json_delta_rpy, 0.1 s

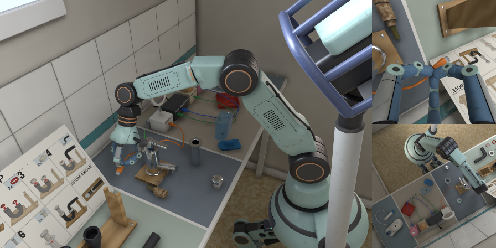R 567 87 134, 13 39 -91, 86 42 30, 1, tips 0 -10 133, 5 3 130, -9 5 133. Base. Camera 198 724 855, 17 -77 -62, -98 -19 -3

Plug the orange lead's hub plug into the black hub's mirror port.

{"arm": {"position": {"x": 1.7, "y": -4.9, "z": 15.1}, "rotation": {"roll": 2.5, "pitch": 0.2, "yaw": -2.0}, "grip": 0.00}}
